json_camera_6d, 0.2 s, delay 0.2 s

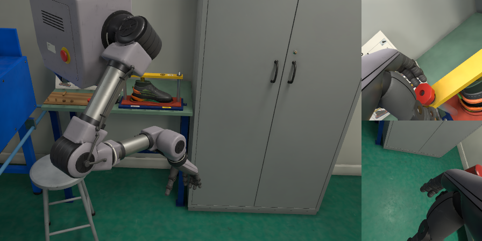R -9 242 1173, -17 95 26, 62 -10 78, 96, tips 15 -12 123, 26 105 124, 5 106 125, -16 106 122, -40 102 103. L -316 -288 1820, -3 86 51, -7 50 -86, 46, tips 15 -16 124, 23 -77 125, 5 -78 125, -11 -40 66, -27 -38 59. Base. Camera 1691, 4 -86 -51
{"right": {"position": [-0.009, 0.242, 1.173], "rotation": [-0.766, -0.296, 0.570, 0.618, -0.099, 0.780], "gripper": 0.096, "thumb": [0.015, -0.012, 0.123], "index": [0.026, 0.105, 0.124], "middle": [0.005, 0.106, 0.125], "ring": [-0.016, 0.106, 0.122], "little": [-0.040, 0.102, 0.103]}, "left": {"position": [-0.316, -0.288, 1.820], "rotation": [0.997, 0.057, -0.047, -0.069, 0.504, -0.861], "gripper": 0.046, "thumb": [0.015, -0.016, 0.124], "index": [0.023, -0.077, 0.125], "middle": [0.005, -0.078, 0.125], "ring": [-0.011, -0.040, 0.066], "little": [-0.027, -0.038, 0.059]}, "base": [0.000, 0.000, 0.000]}

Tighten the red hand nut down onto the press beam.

{"right": {"position": [-0.009, 0.242, 1.173], "rotation": [-0.766, -0.298, 0.569, 0.618, -0.100, 0.780], "gripper": 0.096, "thumb": [0.015, -0.012, 0.123], "index": [0.026, 0.105, 0.124], "middle": [0.005, 0.106, 0.125], "ring": [-0.016, 0.106, 0.122], "little": [-0.040, 0.102, 0.103]}, "left": {"position": [-0.316, -0.290, 1.822], "rotation": [0.665, -0.364, 0.652, 0.746, 0.365, -0.557], "gripper": 0.046, "thumb": [0.016, -0.016, 0.124], "index": [0.023, -0.076, 0.125], "middle": [0.005, -0.077, 0.125], "ring": [-0.011, -0.040, 0.066], "little": [-0.027, -0.038, 0.059]}, "base": [0.000, 0.000, 0.000]}
